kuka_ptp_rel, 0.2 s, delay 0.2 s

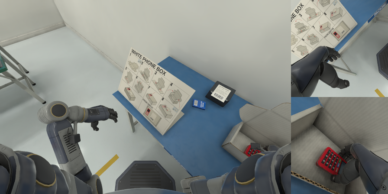R joints 47 -3 33 111 16 -74 -36, 185 -544 825, -11 -9 -99, 69 -72 0, 59, tips 15 7 125, 21 81 125, 4 81 125, -13 80 121, -27 77 109. L joints 45 1 -21 124 41 -113 -63, 327 191 895, 0 0 -100, -50 86 0, 78, tips 15 0 124, 21 -93 126, 4 -93 125, -13 -94 122, -27 -95 107. Torso joints 595. Base. Head 0 55. Camera 104 -1 1445, 57 0 -82, 0 -100 0

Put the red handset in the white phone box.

R: PTP_REL {A1 -0.02, A2 -0.02, A3 -0.02, A4 0.06, A5 -0.02, A6 -0.04, A7 0.05}
R: GRIP(65.1)
R: SET_thumb({thumb_x 0.2, thumb_y -2.7, thumb_z 0.1})
R: SET_index({index_x 0.1, index_y 2.7, index_z 0.3})
R: SET_middle({middle_x 0.0, middle_y 3.5, middle_z 0.3})
R: SET_ring({ring_x -0.1, ring_y 3.4, ring_z 0.2})
R: SET_little({little_x 0.0, little_y 3.1, little_z 0.0})
L: GRIP(77.7)
